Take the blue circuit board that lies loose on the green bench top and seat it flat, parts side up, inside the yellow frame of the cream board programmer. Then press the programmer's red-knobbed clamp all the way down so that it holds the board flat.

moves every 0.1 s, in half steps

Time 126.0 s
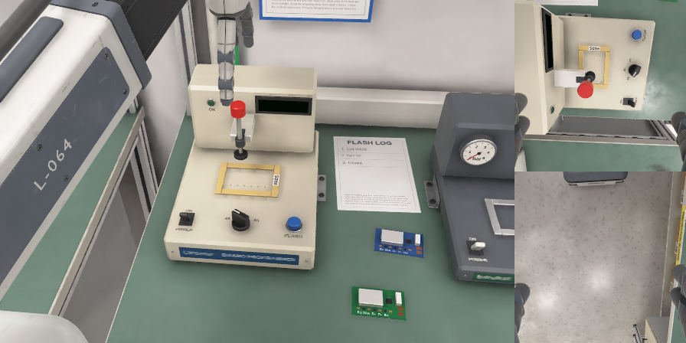C543 R568568232501600500512500599126t500425646i512574647m488574647e545518227 L489599410500600500488500401126t500575645i512426647m488426647e478544387

R498498498 L498498498
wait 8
L500498498t500499500i500501500m500501500
L508504496500502500500t500491500i500509500m500509500
L520512491500506498500t500488500i500512500m500512500
L529520488500508496500t500489500i500511500m500511500
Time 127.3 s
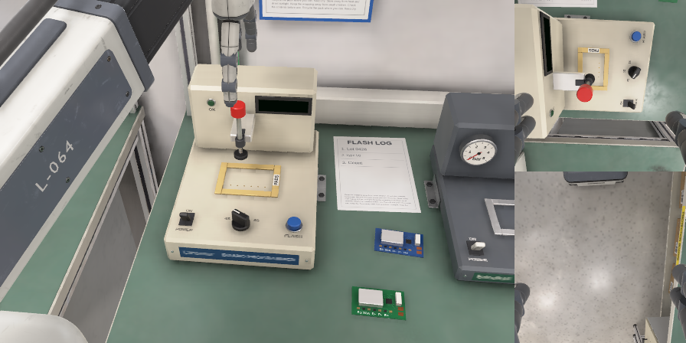C543 R568568232501600500512500599126t500425646i512574647m488574647e545518227 L490600409500600500486500401117t500568646i512434647m488434647e480545387

L535524486500510494500t500491500i500511500m500511500
L543530484500514492500t500493500i500511500m500511500
L549536483499518488500t500494500i500511500m500511500
L553540481497522480500t500494500i500511500m500511500
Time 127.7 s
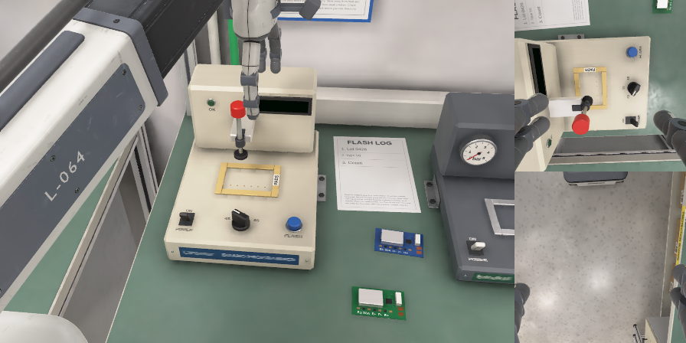C543 R568568232501600500512500599126t500425646i512574647m488574647e545518227 L499607407506600499477500403094t500558646i512447647m488447647e484550385

L555544481497522474500t500494499i500511497m500511497
L555544481498522472500t500493499i500511493m500511493
L557544479498520472500t500492500i500512488m500512488
L555542479498520470500t500491498i500512486m500512486
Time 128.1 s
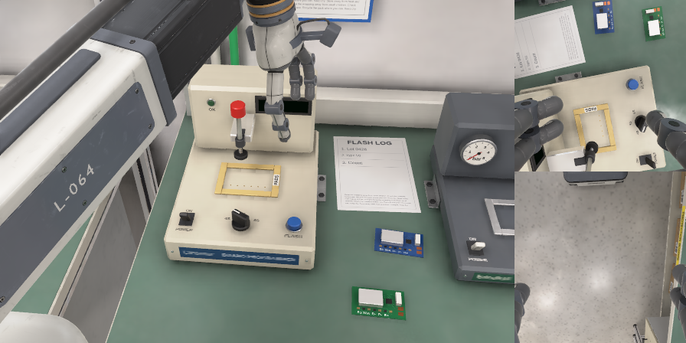C543 R568568232501600500512500599126t500425646i512574647m488574647e545518227 L511616403523597495463504407072t500550645i512461641m488461641e485559383

L555544479498518470500t500491495i500511490m500511490
L555544481498514468500t500491492i500510495m500510495
L557544481498512468500t500490488i500503498m500503498
L557544481498510468500t500489488i500504499m500504499
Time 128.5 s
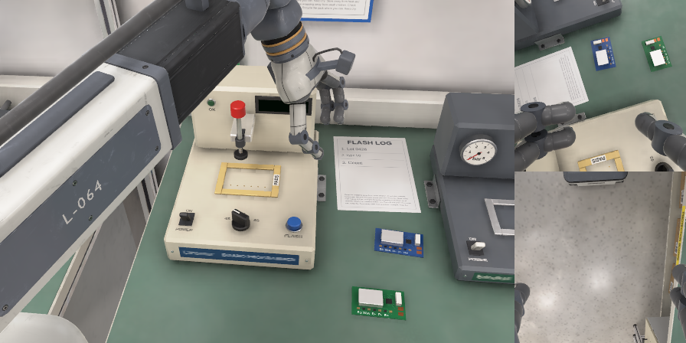C543 R568568232501600500512500599126t500425646i512574647m488574647e545518227 L522624400539592492456511411051t500540640i512472631m488472631e486570383

L557546479498508470500t500490492i500502500m500502500
L555546479498506470500t500493496i500502500m500502500
L555548479496504470500t500501503
L553550481496502470500t500500502i500506498m500506498
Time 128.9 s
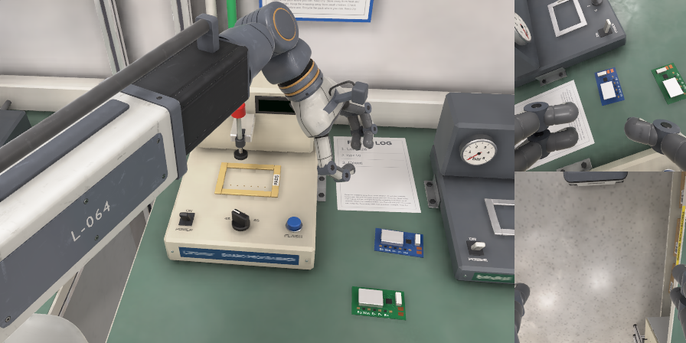C543 R568568232501600500512500599126t500425646i512574647m488574647e545518227 L536635395559580487454520413037t500529630i512475631m488475631e487583381

L551552481495500472500t500499499i500501500m500501500
L549554483495498476500t500496497
L545554484493498480500t500497498i500497501m500497501
L539554486493496484500
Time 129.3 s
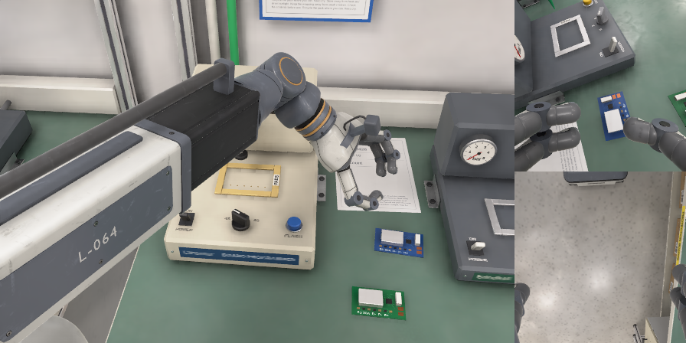C543 R568568232501600500512500599126t500425646i512574647m488574647e545518227 L546646392571569485458524412034t500527629i512476630m488476630e490598380

L531552488493496488500i500499500m500499500
L522546491496496494500
L514540493496496498500
L508532496
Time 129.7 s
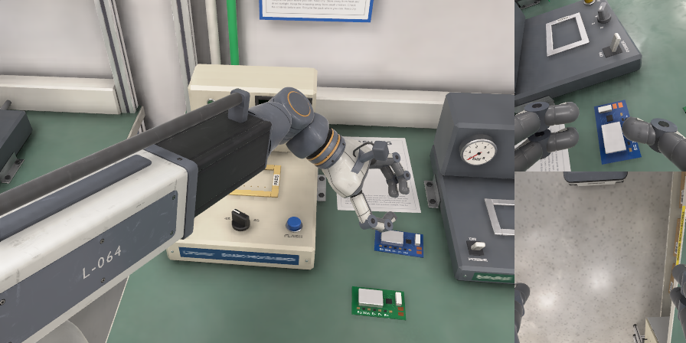C543 R568568232501600500512500599126t500425646i512574647m488574647e545518227 L551655391575565485462523411035t500527629i512475630m488475630e493609380

L502524496496498500500
L500512498498498500500
hold
hold
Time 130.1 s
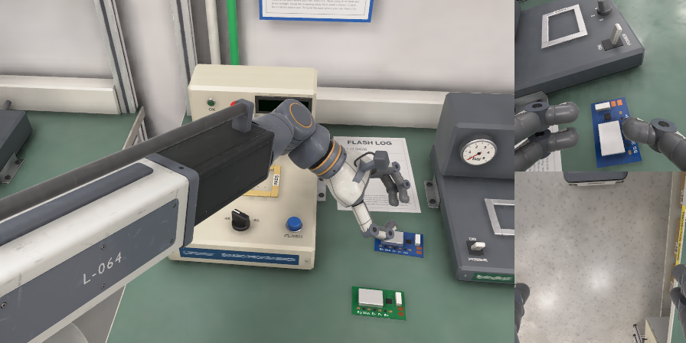C543 R568568232501600500512500599126t500425646i512574647m488574647e545518227 L552660391575564484463521409035t500527629i512475630m488475630e493612380

hold
hold
L498496498
L496494498
hold
L498494498
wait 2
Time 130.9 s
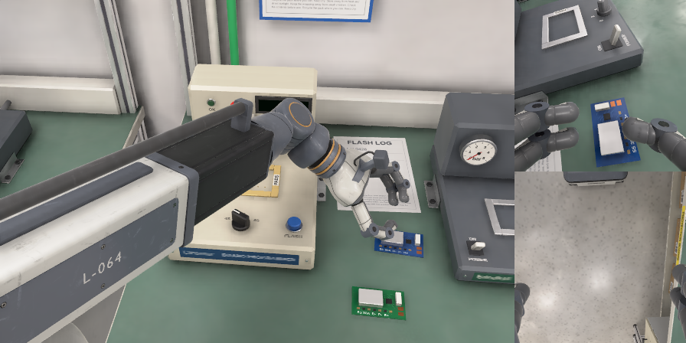C543 R568568232501600500512500599126t500425646i512574647m488574647e545518227 L552659390575564485463521409035t500527629i512475630m488475630e493611380

hold
L498514498
L498532496
L496542496
L498540496
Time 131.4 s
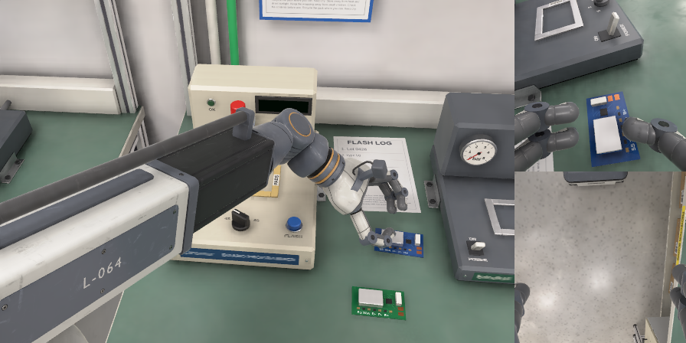C543 R568568232501600500512500599126t500425646i512574647m488574647e545518227 L552665390575564484463521409035t500527629i512475630m488475630e493616380

L498538498
L498530498
L498522498
L498514498
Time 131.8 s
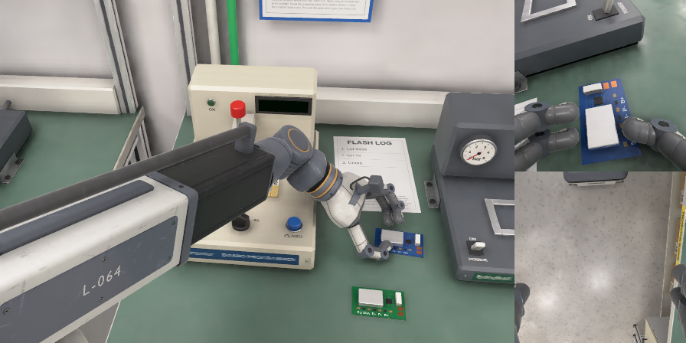C543 R568568232501600500512500599126t500425646i512574647m488574647e545518227 L552672390575564484463521409035t500527629i512475630m488475630e493622380

hold
hold
Lt500496501i500504500m500504500
Lt500488501i500512500m500512500
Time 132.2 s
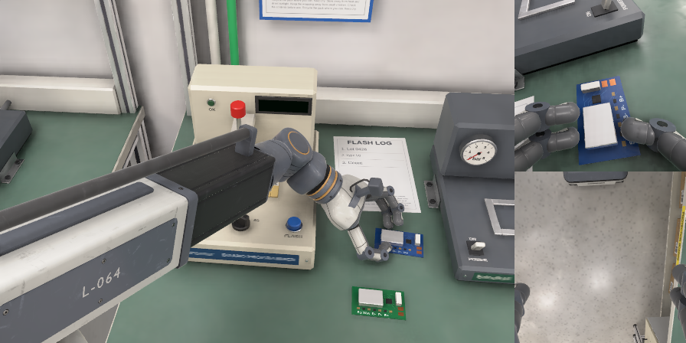C543 R568568232501600500512500599126t500425646i512574647m488574647e545518227 L552673389575564484463521409031t500524629i512477630m488477630e493623380

hold
Lt500494500i500507500m500507500
Lt500502498i500498499m500501499
Lt500499496i500498498m500503497
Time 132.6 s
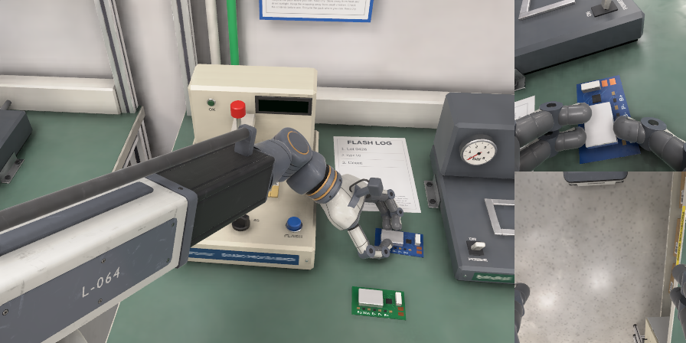C543 R568568232501600500512500599126t500425646i512574647m488574647e545518227 L551672390575564485463521409020t500520630i512484630m488481631e493623380

Lt500496496i500500498m500504497
L498494500
L498486500t500493497i500505498m500507498
L498474500t500494498i500504500m500506499
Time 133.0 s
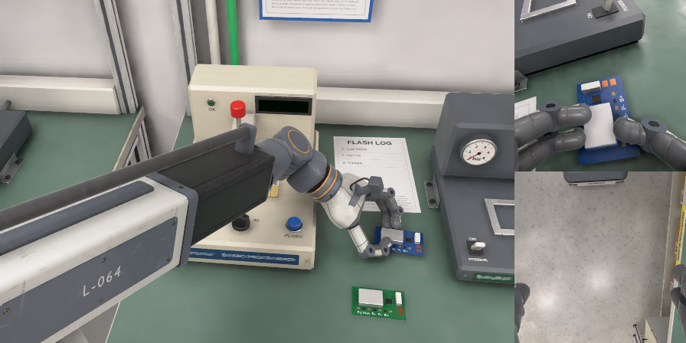C543 R568568232501600500512500599126t500425646i512574647m488574647e545518227 L552671390575564485463521409018t500519628i512486628m488481630e493622380

L500466498t500497499i500501500m500505499
L498462498t500499500i500498502
L498464498i500498501
L498468498t500497499i500500501m500506498
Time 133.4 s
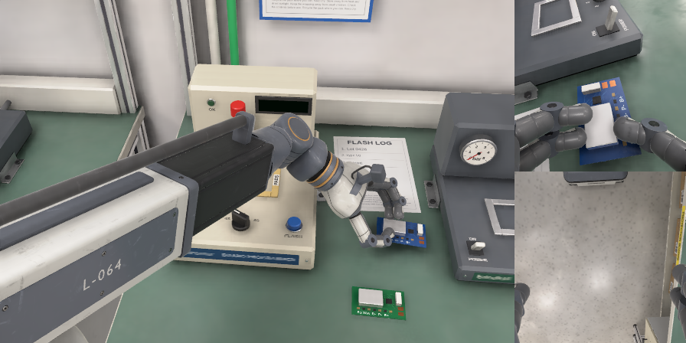C543 R568568232501600500512500599126t500425646i512574647m488574647e545518227 L552666390575564485463521409019t500519629i512486629m488482631e493617379

L500474498
L500484498
hold
hold
hold
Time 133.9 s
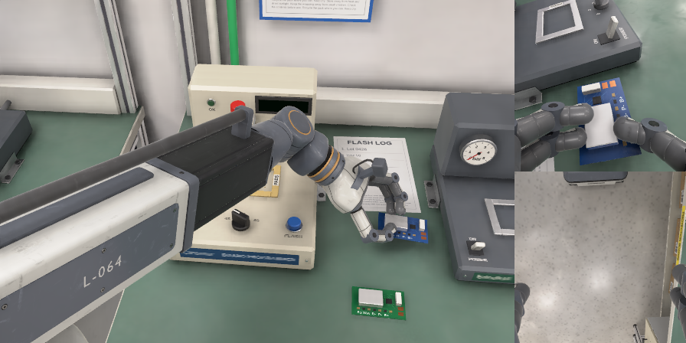C543 R568568232501600500512500599126t500425646i512574647m488574647e545518227 L552663390575564485463521409018t500519630i512487629m488482631e493614379

L498476500
L498454498
L494428498500498500500
L486418497
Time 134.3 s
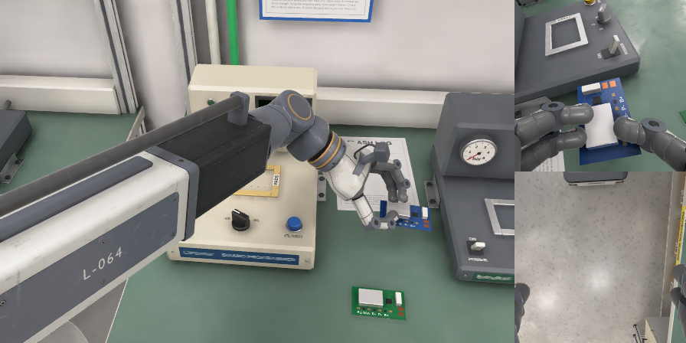C543 R568568232501600500512500599126t500425646i512574647m488574647e545518227 L551653390575564485464521409018t500519630i512487629m488482631e493608379

L462414498500498498500
L436424495
L410448495500498498500
L396474494498498498500t500495498i500501499m500506497
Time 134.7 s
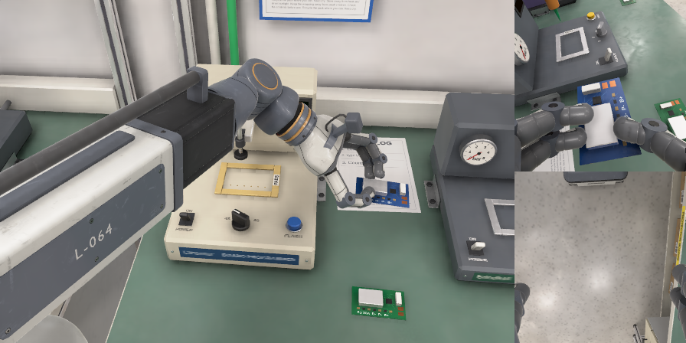C543 R568568232501600500512500599126t500425646i512574647m488574647e545518227 L540641389576564486465521409018t500519630i512487629m488482631e482596376

L388492494498498498500i500502499m500507497
L388498494498498498500t500494497m500508497
L388500494t500493497i500502499
L390500494500498500500t500492496i500502499m500509496
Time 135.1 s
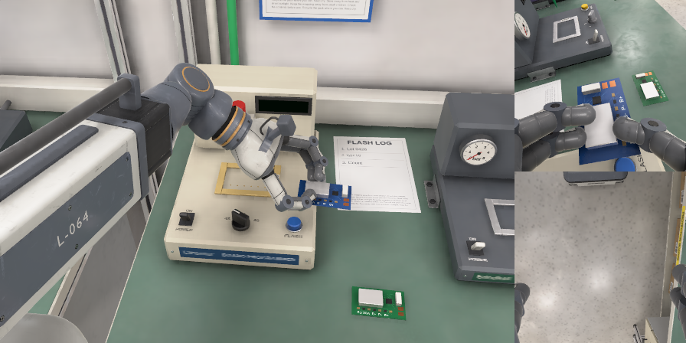C543 R568568232501600500512500599126t500425646i512574647m488574647e545518227 L518640388577562487467521408017t500519630i512488629m488482631e463596373

L388500494500498500500
L388500494500496500500t500492496i500502499m500511495
L388500494i500502500
L390500494498498500500
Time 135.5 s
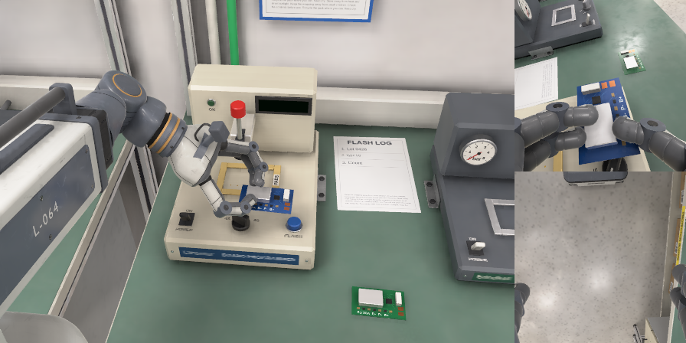C543 R568568232501600500512500599126t500425646i512574647m488574647e545518227 L493640386578562489470521407016t500518630i512491628m488481631e445596369

L388500494
L388502498500498498500
L392502512
L402500531498500500500
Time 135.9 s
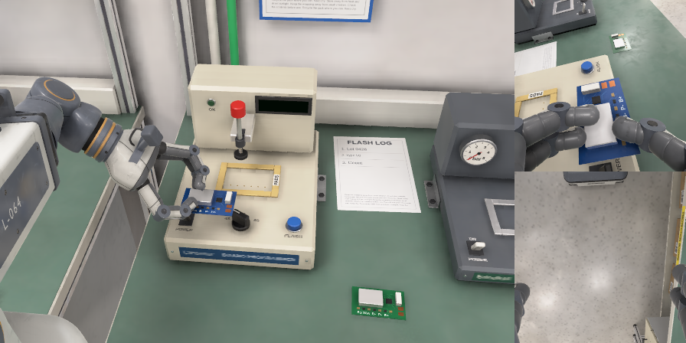C543 R568568232501600500512500599126t500425646i512574647m488574647e545518227 L474641386579561490471522407015t500518630i512491628m488481631e427597368

L431500564
L465500588
L493498595500500500500
L505496586t500495497i500498500m500509496
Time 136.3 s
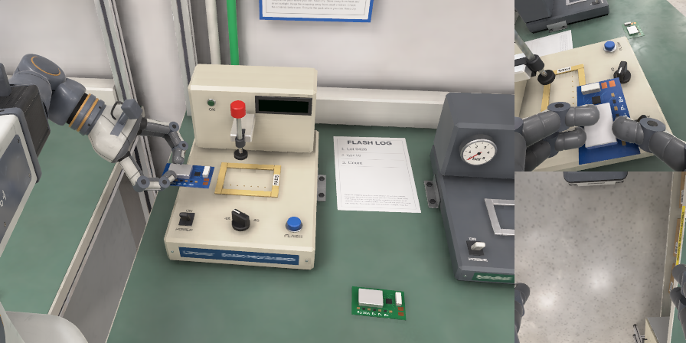C543 R568568232501600500512500599126t500425646i512574647m488574647e545518227 L464641401579561489471520407015t500518630i512491628m488481631e420597384

L508498566t500496498i500497501
L506498546t500497498m500507497
L503496524500500498500i500498501
L500496508m500507497
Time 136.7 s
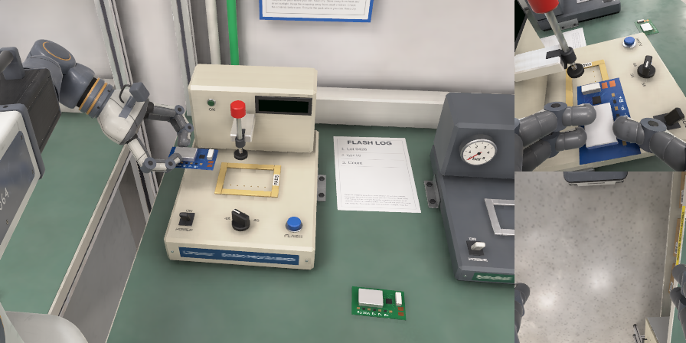C543 R568568232501600500512500599126t500425646i512574647m488574647e545518227 L466641412579560488471520407017t500519630i512488629m488482631e420598394

hold
hold
hold
hold
L506508498
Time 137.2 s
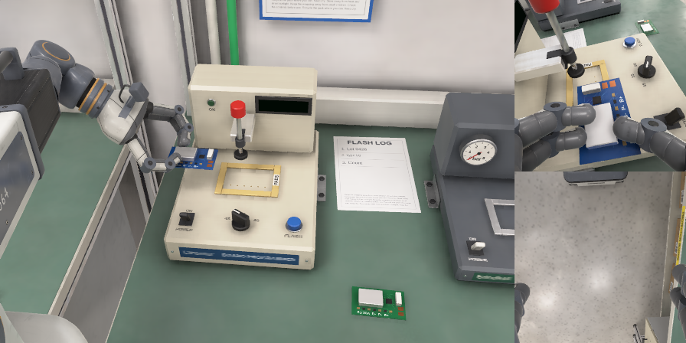C543 R568568232501600500512500599126t500425646i512574647m488574647e545518227 L466641412579560489471520407017t500519630i512488629m488482631e420598394

L512522499
L520534499502498500500
L528540500502496500500
L540540502
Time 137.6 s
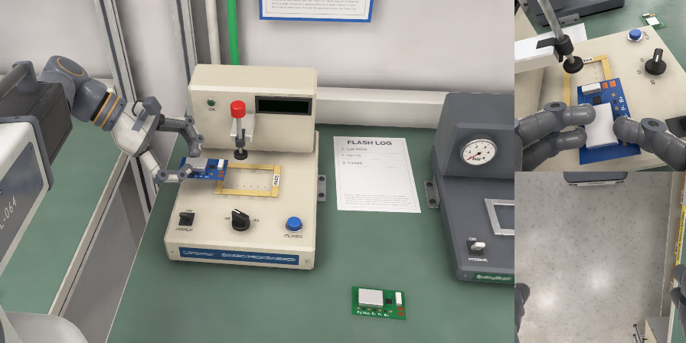C543 R568568232501600500512500599126t500425646i512574647m488574647e545518227 L470648412579560490472521406017t500519630i512488629m488482631e423603394

L552536505500498502500
L558526507
L558520507500498500500
L552512505t500496499
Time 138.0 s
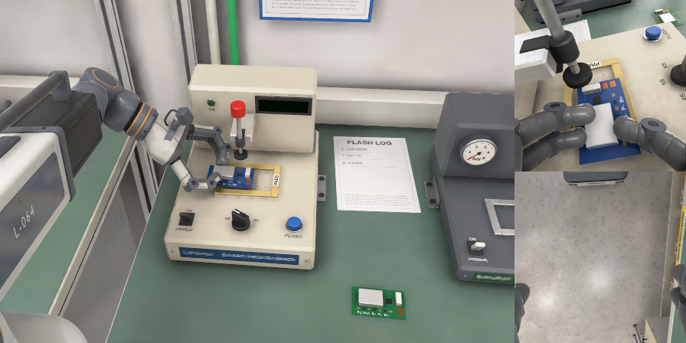C543 R568568232501600500512500599126t500425646i512574647m488574647e545518227 L482654414579561491473521406017t500519630i512488629m488482631e433609395

L542504506
L532500504
L522500503
hold
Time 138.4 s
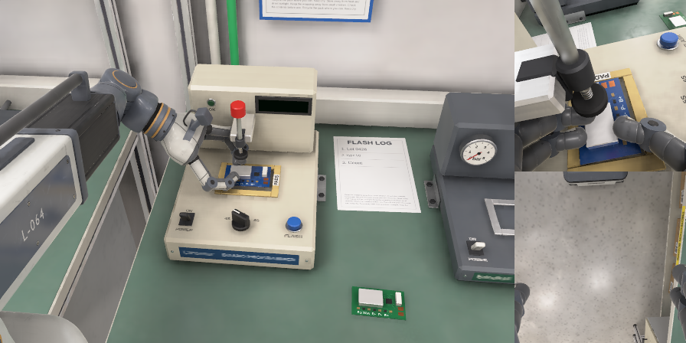C543 R568568232501600500512500599126t500425646i512574647m488574647e545518227 L488655415579561491473521406017t500519631i512488629m488482631e438610397

hold
hold
L500498496500502500500
L500500496500504500500
L500500496
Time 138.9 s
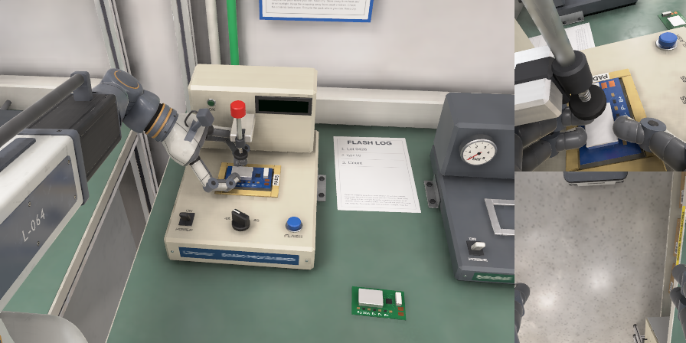C543 R568568232501600500512500599126t500425646i512574647m488574647e545518227 L488656415579561490472521406017t500519631i512488629m488482631e439610397

hold
L498500498
L498504498
L498504498
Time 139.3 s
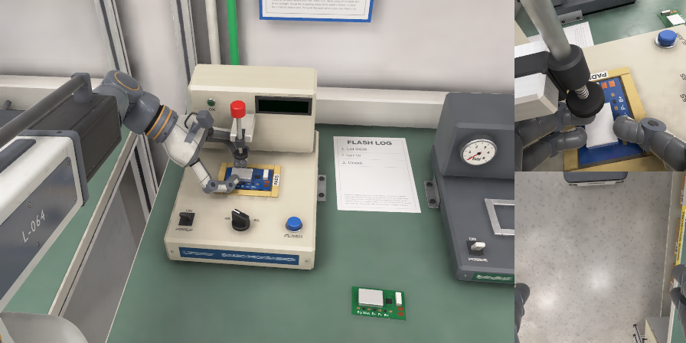C543 R568568232501600500512500599126t500425646i512574647m488574647e545518227 L488656414579561490472521406017t500519631i512488629m488482631e439611397

L498504498t500497499m500505498
Lt500499499m500502499
Lt500501500i500499500m500499500
Lt500503500i500498500m500498500
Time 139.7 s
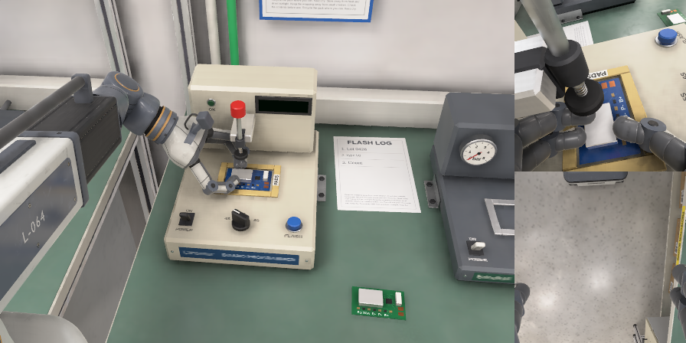C543 R568568232501600500512500599126t500425646i512574647m488574647e545518227 L488657414579561490472520406018t500519630i512488629m488481631e439611397

Lt500504500i500496500m500497500
Lt500506501i500495500m500496500
Lt500508502i500491501m500495500
Lt500508501i500492501m500497499
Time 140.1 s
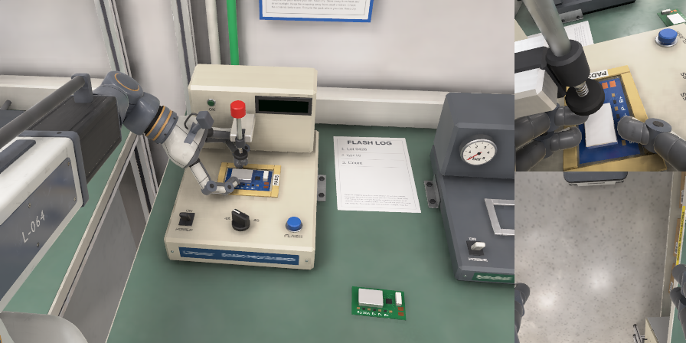C543 R568568232501600500512500599126t500425646i512574647m488574647e545518227 L488657415579561489472520406026t500523630i512483629m488477631e439611397

L500500498i500493501
Lt500505500
Lt500503499
hold
L498498498
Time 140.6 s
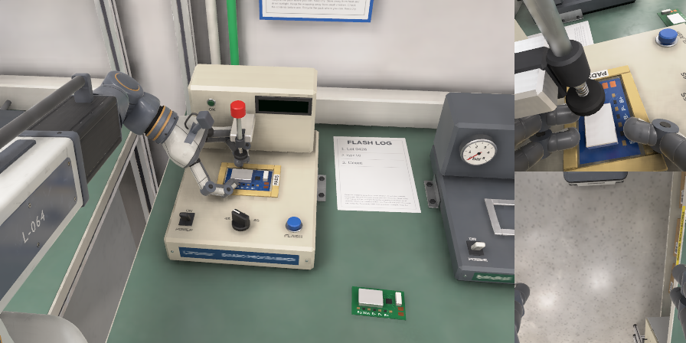C543 R568568232501600500512500599126t500425646i512574647m488574647e545518227 L488657415579561489472520406035t500528629i512476630m488476630e439611397

L494492496t500501500
L488486497
L476478495t500498500
L462476494t500497500
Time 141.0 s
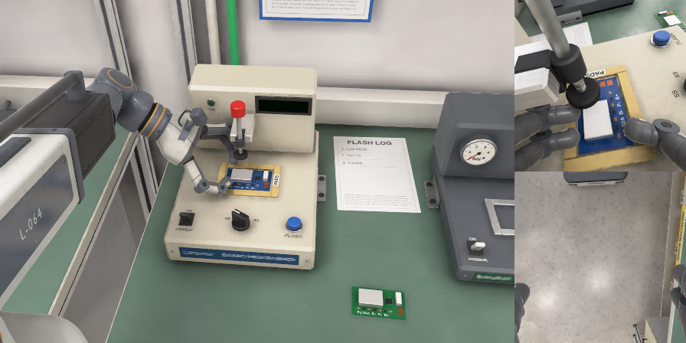C543 R568568232501600500512500599126t500425646i512574647m488574647e545518227 L485654414579561490472521406035t500528629i512476630m488476630e437610397

L449468491
L443460489
L447446491
L456440492
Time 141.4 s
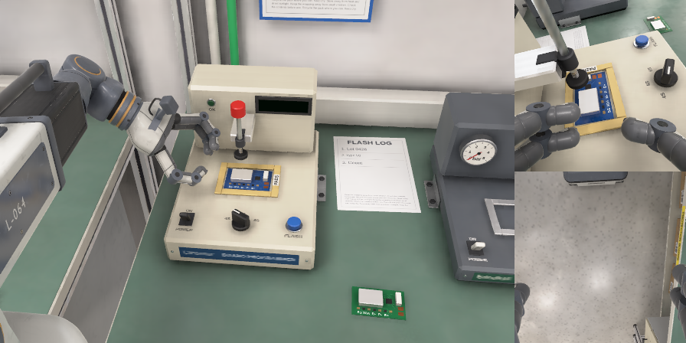C543 R568568232501600500512500599126t500425646i512574647m488574647e545518227 L476647412579561490472521406033t500526629i512476630m488476630e428603394

L468442494
L478452495
L488470497
hold
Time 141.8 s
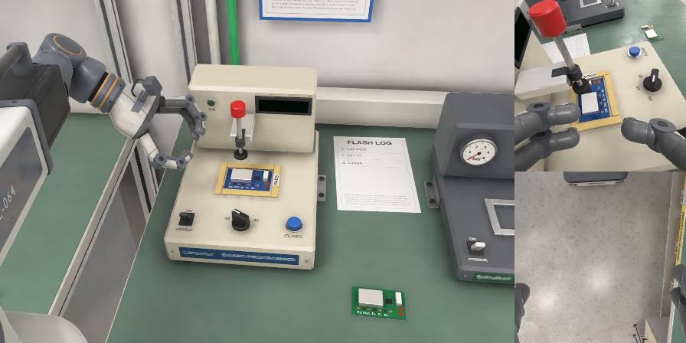C543 R568568232501600500512500599126t500425646i512574647m488574647e545518227 L471638412579561490472521406033t500526629i512476630m488476630e425596393

hold
L500498498
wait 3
L500498498
hold
hold
L500480496t500503500i500496500m500497500
L500460494500500502500
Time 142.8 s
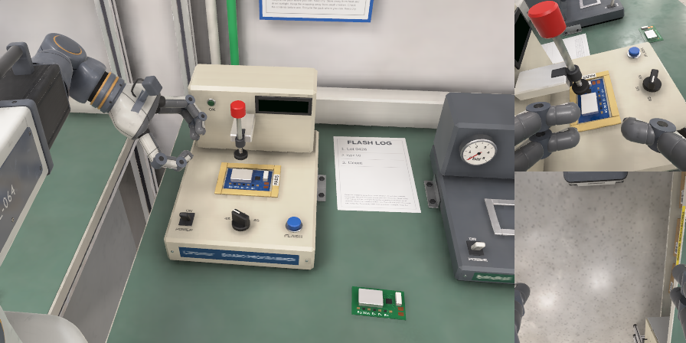C543 R568568232501600500512500599126t500425646i512574647m488574647e545518227 L471638412579560490472521406033t500526629i512476630m488476630e425595393

L500438492m500497500
L500424492498498504500
L502412492498496506500
L511408489496496506500
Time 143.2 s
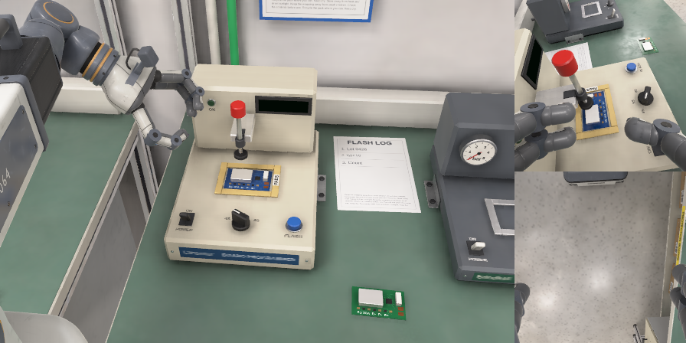C543 R568568232501600500512500599126t500425646i512574647m488574647e545518227 L471623410577563490472519406039t500528629i512472630m488473630e426582391

L539426486
L567454484498500502500
L579482488
L572500490
